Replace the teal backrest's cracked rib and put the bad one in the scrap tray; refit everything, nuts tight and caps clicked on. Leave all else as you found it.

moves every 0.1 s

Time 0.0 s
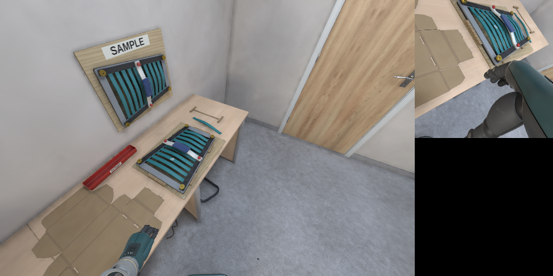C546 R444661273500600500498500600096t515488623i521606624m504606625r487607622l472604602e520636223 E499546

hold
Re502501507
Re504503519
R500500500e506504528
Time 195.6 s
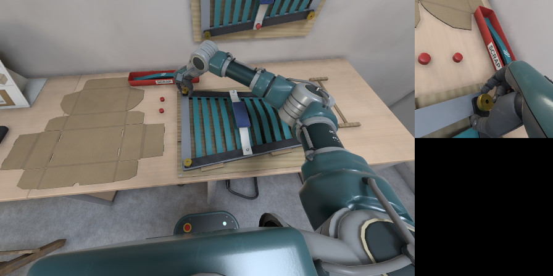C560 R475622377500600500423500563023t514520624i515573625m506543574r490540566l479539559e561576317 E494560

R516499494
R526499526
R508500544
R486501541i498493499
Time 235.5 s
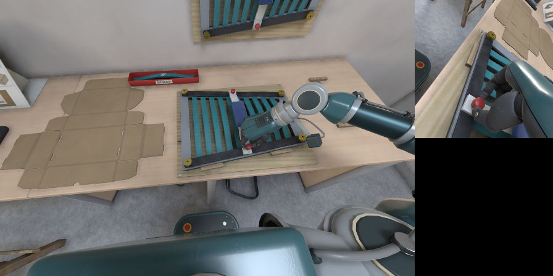C560 R534617310500600500401500490006t516532624i516561625m507545563r490543556l478542551e619558266 E494560

R499504499
R499503499
R499502499
R499502499
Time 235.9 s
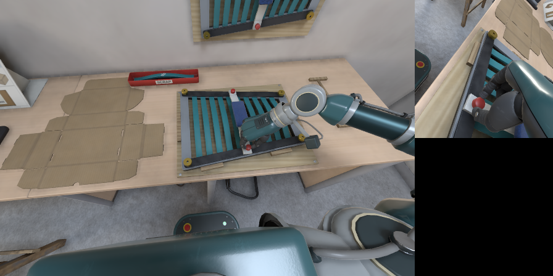C560 R534618310500600500401500490006t516532624i516561625m507545563r490543556l478542551e619558266 E494560

R499503499
R499504499
R499503499
R499502499
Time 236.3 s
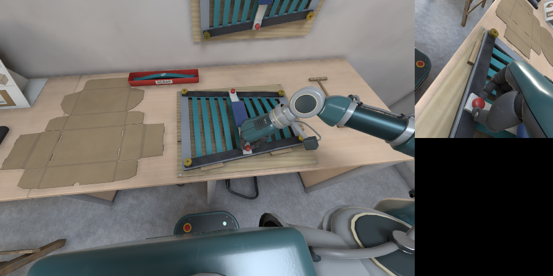C560 R534620310500600500401500490006t516532624i516561625m507545563r490543556l478542551e619558266 E494560

hold
hold
hold
Rt501507498i501494498
Rt501500500i500499500
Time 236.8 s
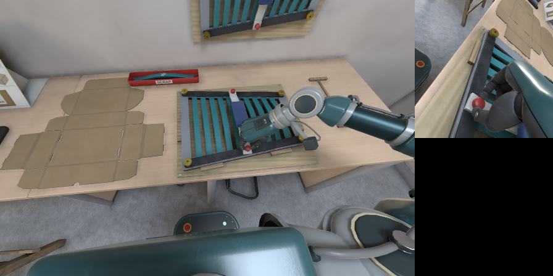C560 R534620310500600500401500490007t516532624i516561625m507545563r490543556l478542551e619558266 E494560

Rt500499500i500501500
Rt500498500i500501500
Rt500498500i500502500
Rt500497500i500502500
Rt500497500i500503500
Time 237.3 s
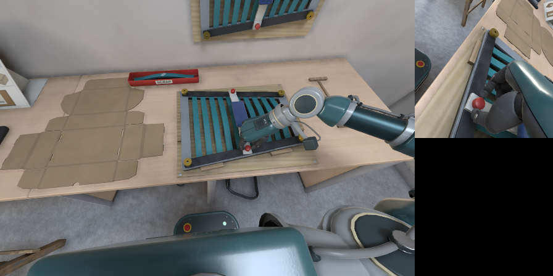C560 R534620310500600500401500490011t516528624i516564625m507545563r490543556l478542551e619558266 E494560

Ri500503500m500499505r500499504l500499501
Rt499498500m500499506l501498505
Ri499502500m499500507r500497504l500499504
Rm499500506r500499505l500499503
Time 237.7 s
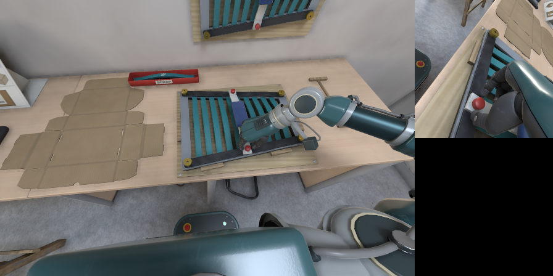C560 R534620310500600500401500490015t516526624i516568625m507544569r490541560l478540554e619558266 E494560

Rm500500502r500499505l501498503
Rm500500502r500500504l501498503
Rm500500502
Rr500500501l500500501
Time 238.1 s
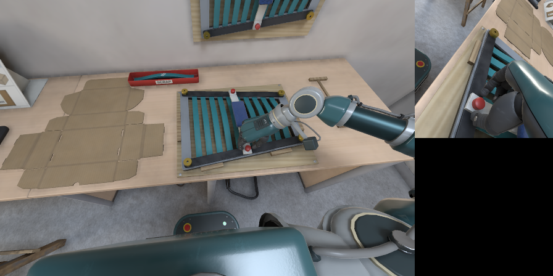C560 R534620310500600500401500490016t515525624i515569625m506543573r490540565l479538558e619558266 E494560

R499497499m500500502l500501501
R499492499
R499488499l500501501
R499488499
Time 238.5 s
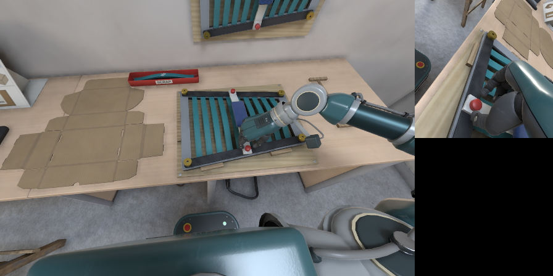C560 R534617310500600500401500490016t515525624i515569625m506543574r490540566l479539559e619558266 E494560

R502491500
R507495500
R511498500
R513500499
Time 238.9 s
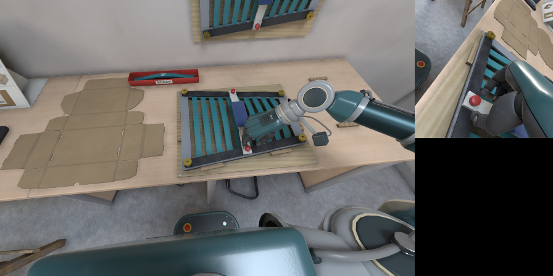C560 R538615311500600500401500490016t515525624i515569625m506543574r490540566l478539559e620556264 E494560

R510501498
R505503499
R501505499
R499506500
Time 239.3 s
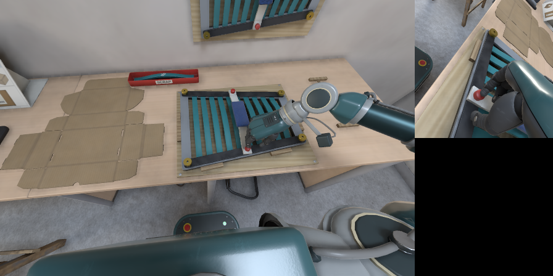C560 R540616310500600500401500490016t515525624i515569625m506543574r490540566l478539559e621555262 E494560

R499506499
R499506499
R500508499
R500509500
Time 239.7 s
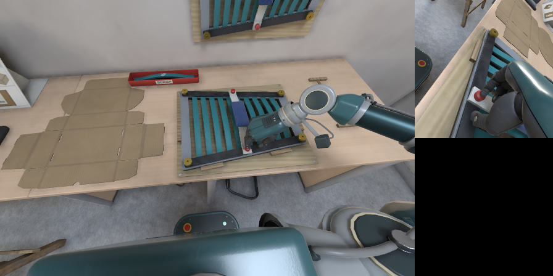C560 R540617311499600500401499489015t515525624i515567625m506543574r490540566l478539559e621556262 E494560

R501510500
R501510500i500502501
Ri499503501
Ri499503502
R502507500i499504502
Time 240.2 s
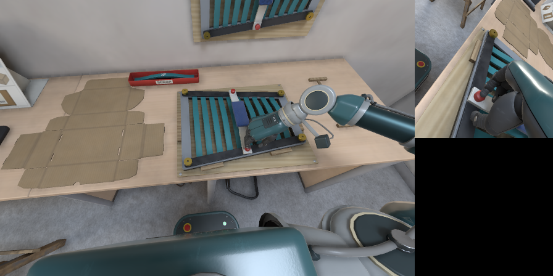C560 R539617311498600500401498490015t515525624i515566624m506543574r490540566l478539559e621556262 E494560

R501502500
R501498500i499504501
R500494500
R499493499
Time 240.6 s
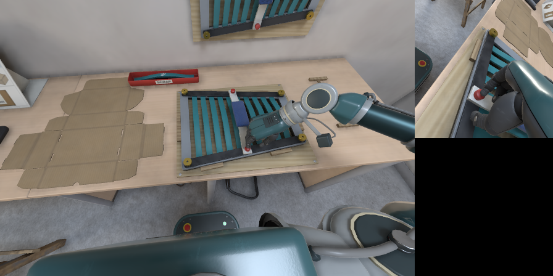C560 R540616310500600500401500490016t515525624i515570626m506543574r490540566l478539559e621555261 E494560

Ri500499500
Ri500498499
hold
hold
R499492499
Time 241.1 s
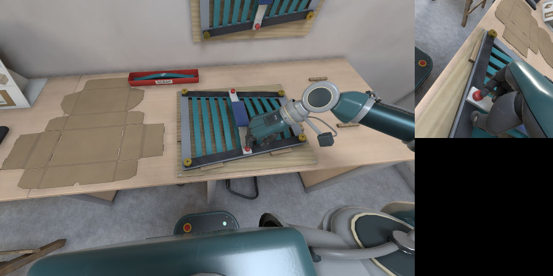C560 R540615310500600500401500490016t515525624i515568625m506543574r490540566l478539559e621555261 E494560

R500484500500501500500t499497500i500503500
R504475505500505500500t499491500i500509500
R509471510500511500500t500486500i500514500
R514469515500517500500t500486500i500514500
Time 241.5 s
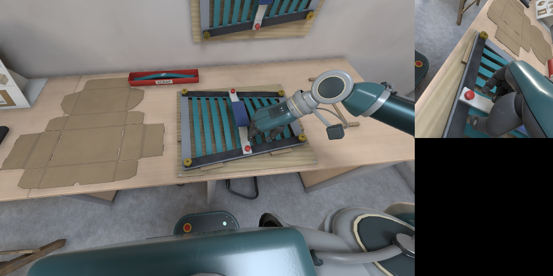C560 R542606312500600500400500497028t515517624i515577625m506543574r490540566l478539559e621553259 E494560

R517470518500520500500
R518472520500521500500
R518476520500521500500
R517484518500520500500
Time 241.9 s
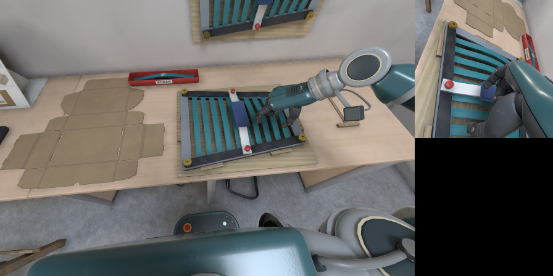C560 R549595321500600500403500525041t515508624i515585625m506543574r490540566l478539559e622550254 E494560

R515491515500517500500
R508496509500510500500
hold
R499500500
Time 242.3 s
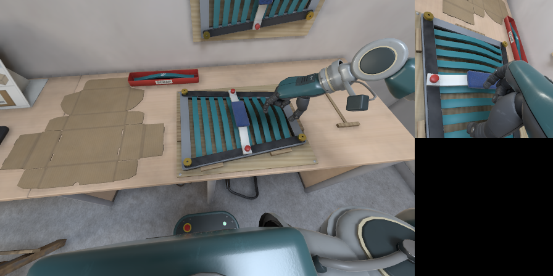C560 R553593325500600500409500541041t515508624i515585625m506543574r490540566l478539559e623549252 E494560

hold
hold
hold
hold
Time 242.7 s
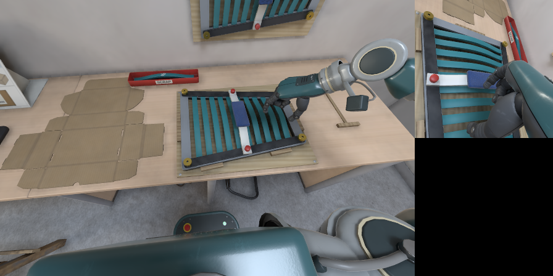C560 R553593325500600500409500540041t515508624i515585625m506543574r490540566l478539559e623549252 E494560

hold
hold
hold
hold
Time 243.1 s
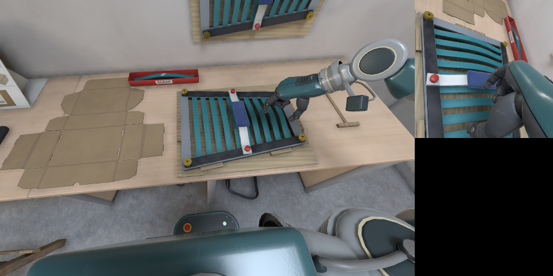C560 R553593325500600500409500540041t515508624i515585625m506543574r490540566l478539559e623549252 E494560

done
